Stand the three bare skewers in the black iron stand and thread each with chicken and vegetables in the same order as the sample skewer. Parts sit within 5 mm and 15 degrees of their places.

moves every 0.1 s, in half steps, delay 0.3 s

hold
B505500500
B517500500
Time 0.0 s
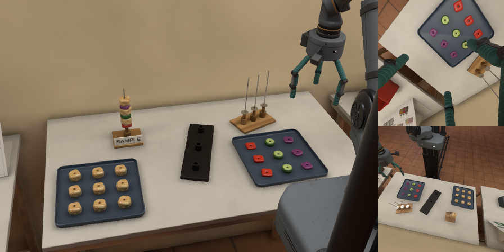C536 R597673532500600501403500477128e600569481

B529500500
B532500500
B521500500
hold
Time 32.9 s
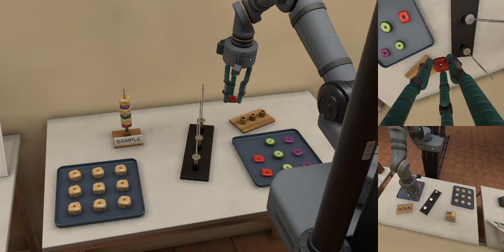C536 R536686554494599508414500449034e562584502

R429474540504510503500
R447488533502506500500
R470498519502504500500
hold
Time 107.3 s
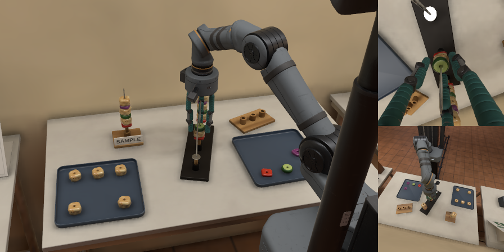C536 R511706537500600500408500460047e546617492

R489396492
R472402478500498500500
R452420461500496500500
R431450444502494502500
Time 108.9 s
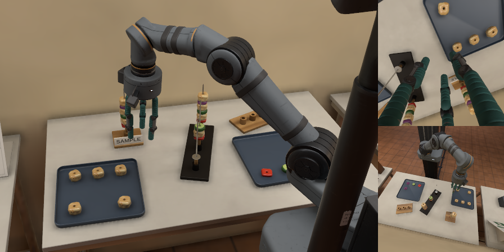C536 R468687502493600503414495450050e523615470

R418544438503494505500
R418546436503494507500
R420548436503494507500
R424552439501494506500
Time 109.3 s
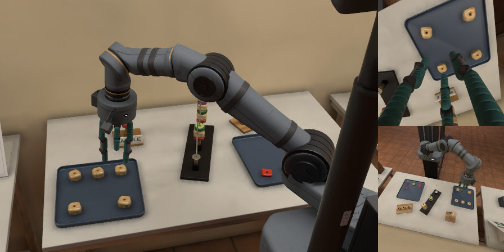C536 R448698486489599504417493445050e511623462

R427558444501494504500
R447560459501496504500
R466554475
R485530495
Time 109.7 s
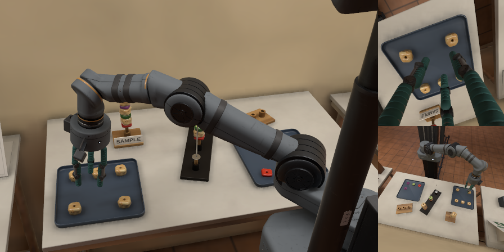C536 R432708472486599504420491441050e498634453

R494510501
hold
hold
R498516502
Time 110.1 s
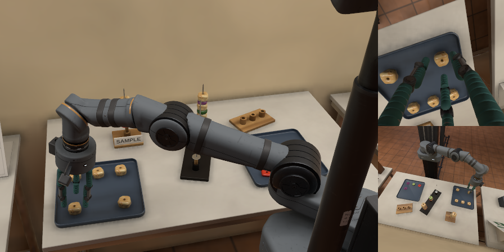C536 R424719466485599504421491440050e492644448

R498532502
R496536501
R493528503
R496520501500500500503
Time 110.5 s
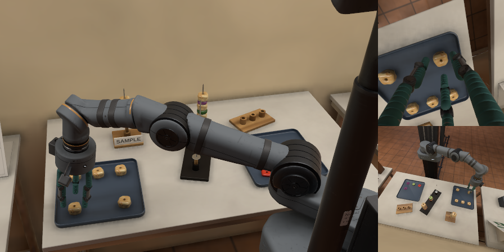C536 R423719466484599505421490440050e492645448

R498512500500502500478
R498506500
R500502500500498502500
R500500500
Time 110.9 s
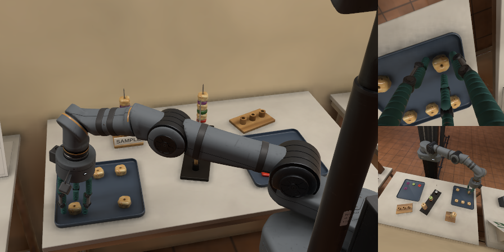C536 R422726466485599504421490440051e490650448

hold
hold
hold
R504474499
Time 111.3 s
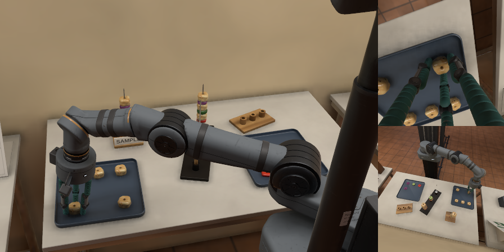C536 R422727466484599504421490439037e491649448

R512448502
R532428516500502498500
R549426532500504498500e543436529
R566434551500506500500
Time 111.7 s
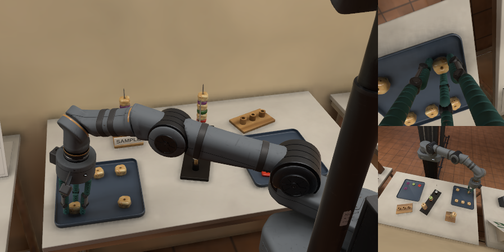C536 R422726466484599504421490439035e491648448

R578450563498506500500
R581456568498506498500
R581458568498506498500
R579458568498506498500
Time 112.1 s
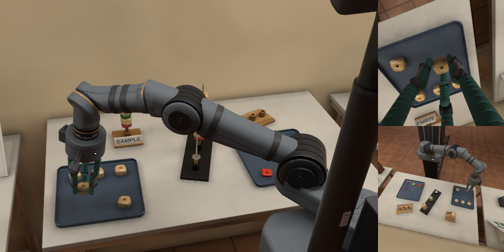C536 R429712470484598506420490441035e501634454

R581458568498506498500
R581458568498506498500
R579458568500508498500
R579456568500508498500
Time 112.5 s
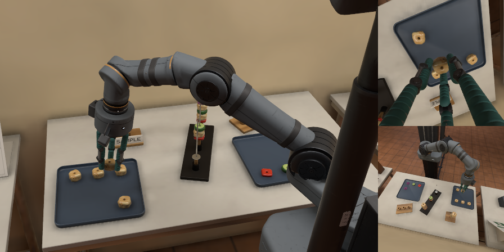C536 R446703485484598506417490444035e516622463

R579456568500508498500
R580458570498508498500
R578460570498506500500
R578462570500506500500
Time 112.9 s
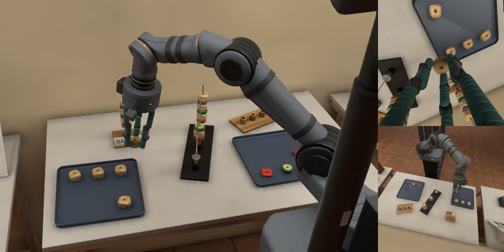C536 R465692501484599507414490449035e530614470

R581462568500506498500
R580462570500506498500
R580466572500506498500
R580470572500508500500
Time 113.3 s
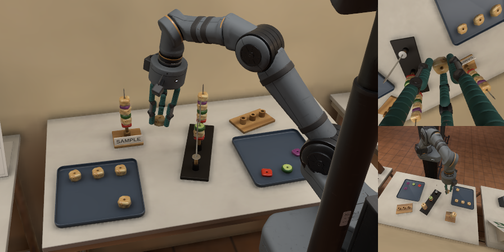C536 R483683516484599507412490453035e542608476

R579476568500506500500
R568484560500504500500
R553492544
R528498526500502498500
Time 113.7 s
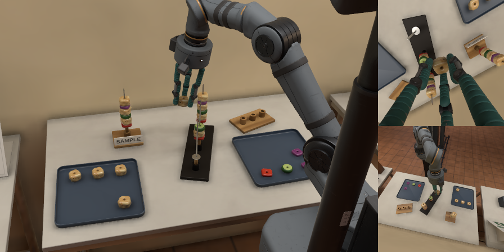C536 R498676529485599508410490457035e552607483

hold
R498500500
hold
R500500498
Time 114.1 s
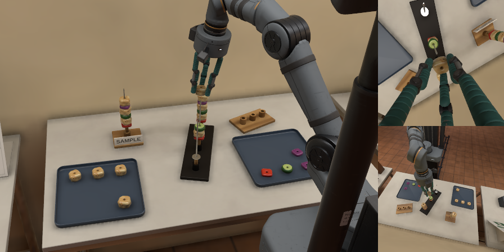C536 R512673541485599508409489460035e557607488

R501506486
R500510476
R498510477
R499512484
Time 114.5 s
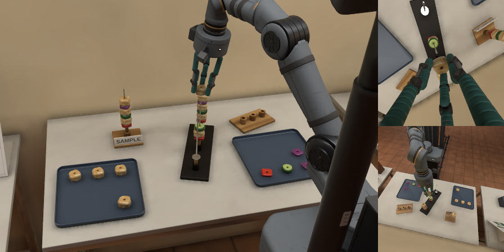C536 R512673541486599508409490460035e557607488

R500520492
R500528498
R500542500
R500556500e506514509
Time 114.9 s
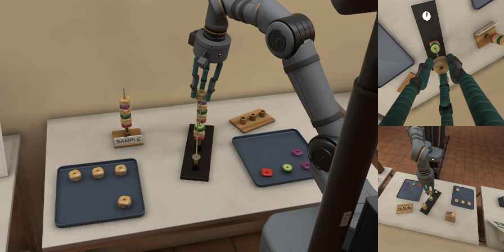C536 R511676536486599509409490460035e559605484

R502574502
R502584502
R500572502
R498548500
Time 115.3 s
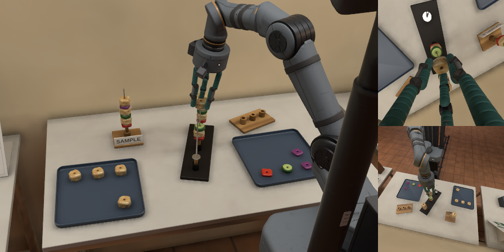C536 R511685536486599508409491460035e559606485

R500524500
R502510500500500500512
hold
R500502500
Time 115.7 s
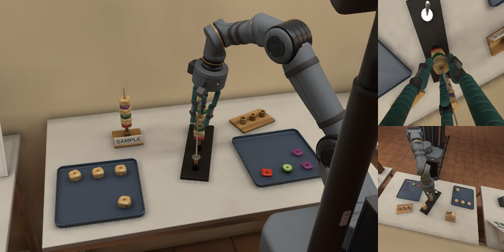C536 R511700536486599508409490460035e559610488

hold
hold
hold
R500468500
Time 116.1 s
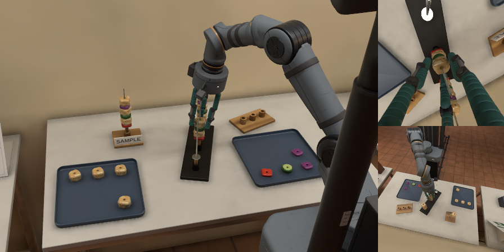C536 R511701536486599508409490460047e559611488

R500434500
R502408500500498500500
R508402500500496500500
R529418499500492498500
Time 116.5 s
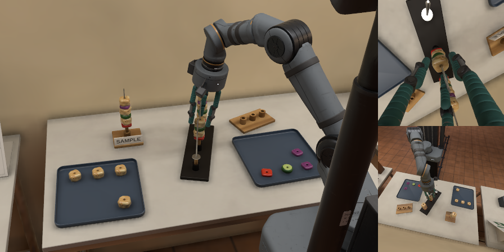C536 R511697537486599508409490460047e559610488

R555446500499488496500
R584480499497482493500
R602510501497478493500
R606532500497478493500
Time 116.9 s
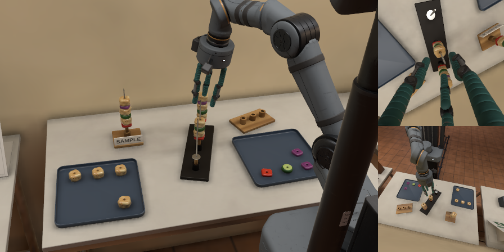C536 R515678536486599508411491456047e562605485

R604542497499478494503
R600548496499476494500
R600550498497474493500
R598554498497476493500
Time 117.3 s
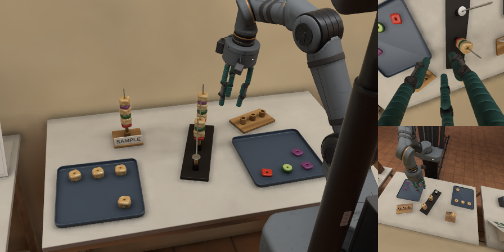C536 R536681536489599505418494442047e573601483

R598556498497476493500
R596556498499476494500
R596558500499476494500
R594560497499476494500
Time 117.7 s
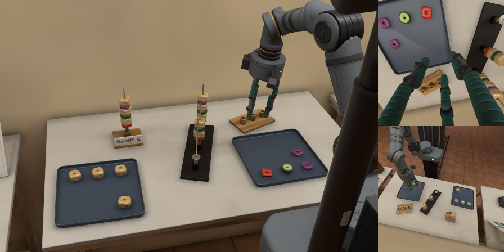C536 R558693535493600502430497428050e585600483

R592562499499478494500
R588566498499480494500
R582570499499482494500e540530524
R559566499499486496500e530532524
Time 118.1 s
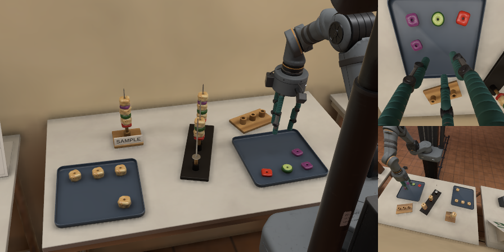C536 R578705535497600501444499417050e595602486

R537556499
R514532499
R502510500502500500500
hold
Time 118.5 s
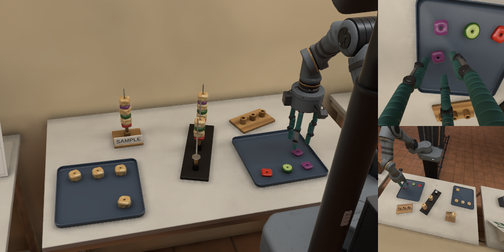C536 R593720535500600499455499411050e603607491

hold
R502514502
R502526502500502500500
R502530500
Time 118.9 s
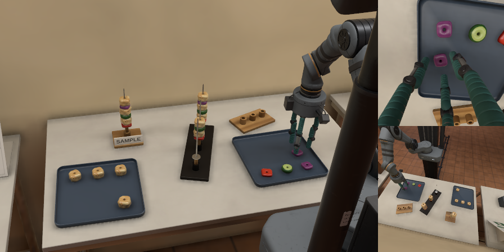C536 R594723535500600500455500411050e604609492

R500524500
R500516500500502500500
R500508500500504500478
R500504500500500500500
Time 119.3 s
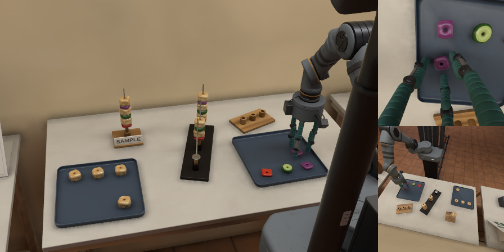C536 R595728535500600500454500411050e603611495

hold
hold
hold
hold
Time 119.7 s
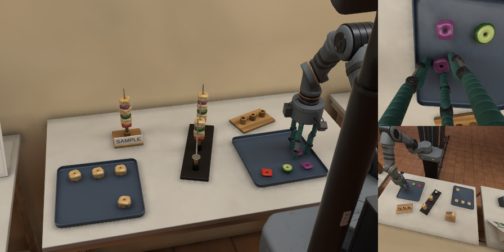C536 R594729535500600500453500412040e603613496

hold
R500500500500500500495
hold
hold
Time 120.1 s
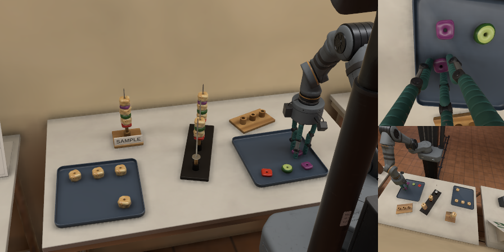C536 R594729535500600500454500411033e603613496

R500476500
R496448501
R478426500500506500500
R457420502500514498500
R432426506498518498500
R415438506498522500500
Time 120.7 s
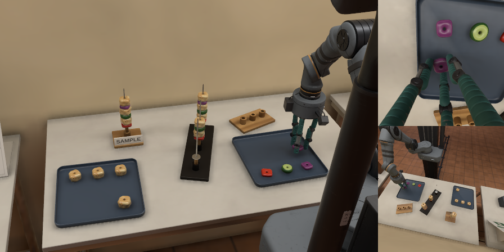C536 R594722535499600500453500412033e603610493

R407446505498522500500
R407446507500522500500
R407444507500524500500
R407444505500526500500
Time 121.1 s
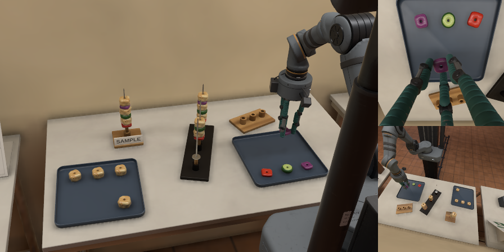C536 R579707536500600500441500419033e596604488

R409446505500524500500
R407446507500524500500
R407448507500524500500
R405452507500524500500
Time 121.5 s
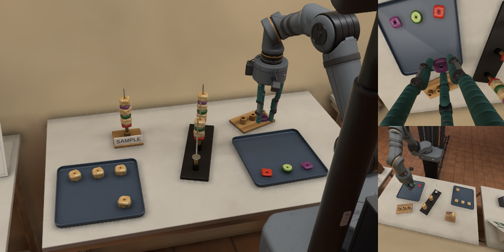C536 R562696537500600500429500429033e585603487

R403454506500524500500
R401456508500522498500
R399464507502520498500
R399472507502520500500
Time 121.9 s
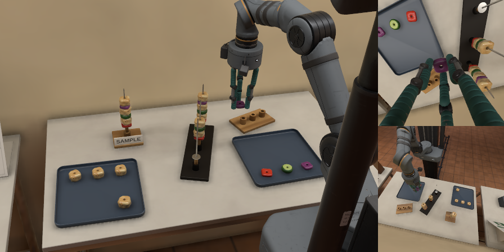C536 R540684539500600499417499445033e572605489

R415480506502514500500
R436490506500508500500
R465498504500504500500
hold
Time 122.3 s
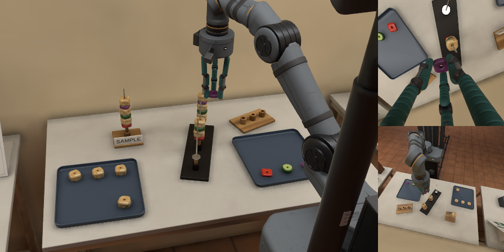C536 R521677540500600500410500457033e554612492

R502500502
hold
R498502500
R496506489
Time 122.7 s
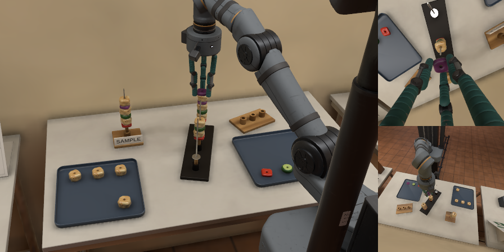C536 R512675540500600500408500460033e544619494

R496508479
R496510479
R497512485
R497520493
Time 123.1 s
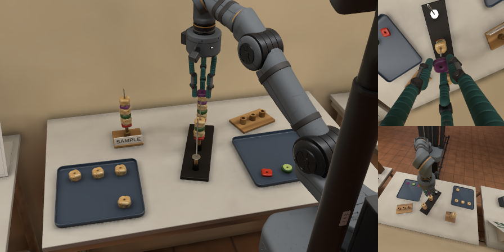C536 R512676539500600500408500460033e545618494

R498526498
R500534500
R500540502
R498552502e511512506
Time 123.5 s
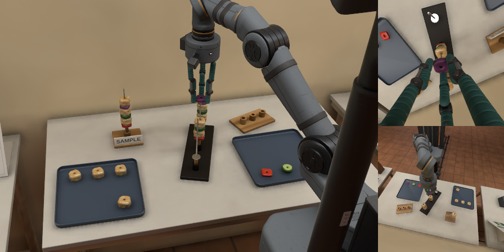C536 R511680536500600500408500460033e547615491

R500560500e513516507
R502552500
R500534500
R498518500
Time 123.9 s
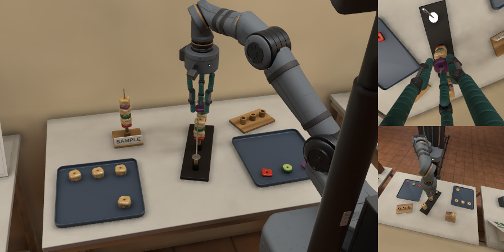C536 R511690537501600500408500460033e548616492

R500510500500500500514
hold
hold
hold
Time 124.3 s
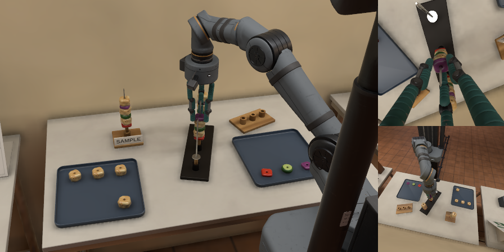C536 R511696537500600500408500460033e549619493

hold
hold
hold
hold
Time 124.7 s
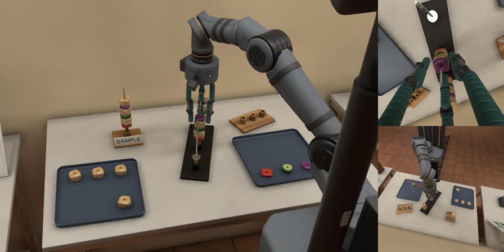C536 R511697537500600500408500460047e549619493

R498468500
R492434499
R478414490502496500500
R459416480504494503500
R431440467504490503500
R410470459506486503500
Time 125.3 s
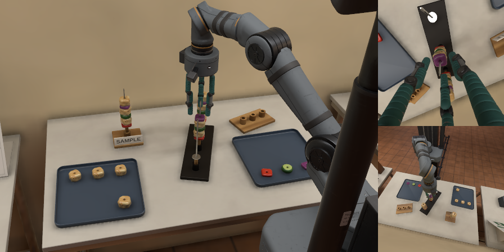C536 R510690537500600500408500460047e549617492

R399502455505484505500
R399524455507484505503
R403538455507484507503
R403544455507482507500e456530475
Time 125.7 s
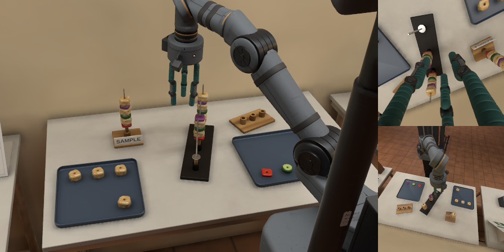C536 R494677529496600503412498452047e539616487

R404550458507482507500
R406556458506482509500
R408558458506484509500
R410558461506484509500
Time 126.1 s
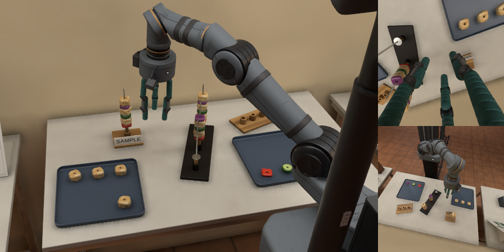C536 R476684521492599507418498443050e528621481

R408562460506482509500
R410566461506484509500
R416570462507484507500
R423572467507486507500
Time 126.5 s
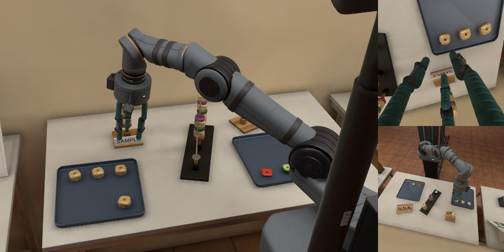C536 R457696513486599510425496433050e518630476

R442568475505490507500
R464560487
R484534497
R494512501
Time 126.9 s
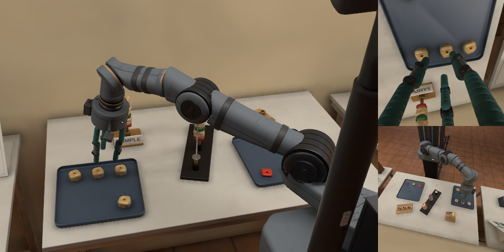C536 R438712504480597512435497424050e507641470

hold
hold
R498516502
R494532501
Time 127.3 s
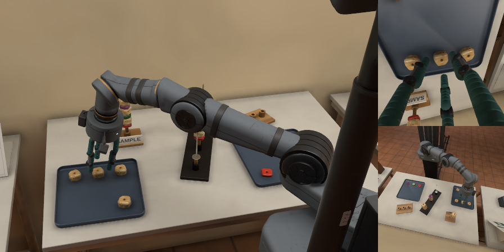C536 R434718503479597513435496424050e504647469

R491536502500500498500
R493530505
R495520503500502500500
R498512502500502502478
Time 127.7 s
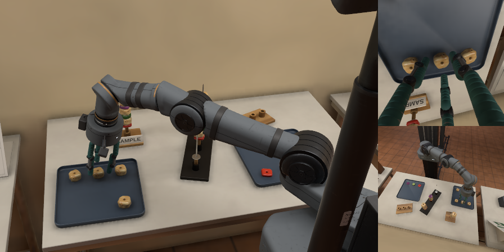C536 R434722503479597513435496424050e503649469

R498504502500500502500
R500502500500498500500
hold
hold
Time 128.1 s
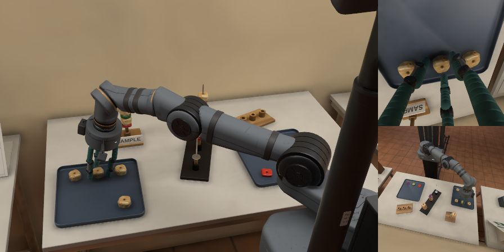C536 R433726504479597513435496424046e501653469

R500500500
hold
R500496500e502504500
R505474497e508488501
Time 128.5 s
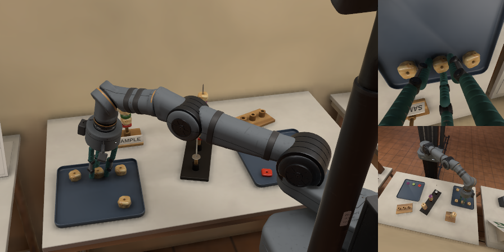C536 R433726503479597513435496424036e501653469

R515450497
R536428505500504500500
R554420514498510500500
R570424527498512500500
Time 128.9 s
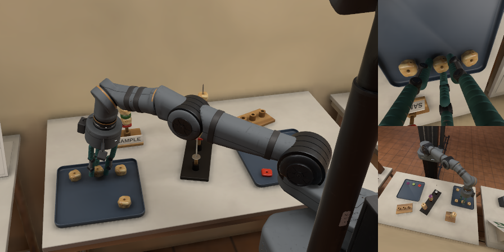C536 R433723503479597513435496424035e502653469

R580436537498514498500
R586442543498516498500
R586442543498516498500e567452523
R584442542498516498500e565458520
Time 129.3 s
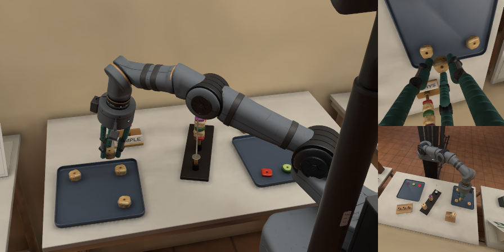C536 R445707507479597515430496428035e512639472

R584442542498516498500
R586442543498516498500
R586444543498516498500
R587446545500516498500
